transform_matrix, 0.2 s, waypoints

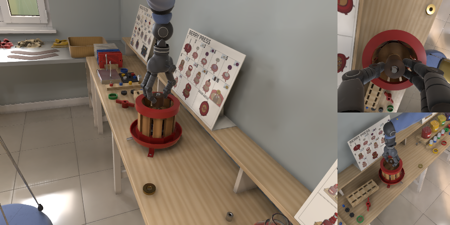R 770 -255 1007, 0 -1 -100, -100 -7 0, 42, tips 0 -32 177, 15 32 178, -15 32 178. Base. Camera 306 -1027 1452, 48 72 -50, 85 -52 8
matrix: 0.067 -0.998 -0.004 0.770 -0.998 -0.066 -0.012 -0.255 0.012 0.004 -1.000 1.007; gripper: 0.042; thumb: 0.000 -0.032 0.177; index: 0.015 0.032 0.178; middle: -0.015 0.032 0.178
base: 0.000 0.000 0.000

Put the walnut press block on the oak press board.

matrix: 0.067 -0.998 0.001 0.770 -0.998 -0.067 -0.009 -0.255 0.010 -0.001 -1.000 0.990; gripper: 0.027; thumb: 0.000 -0.021 0.173; index: 0.015 0.023 0.176; middle: -0.015 0.024 0.176
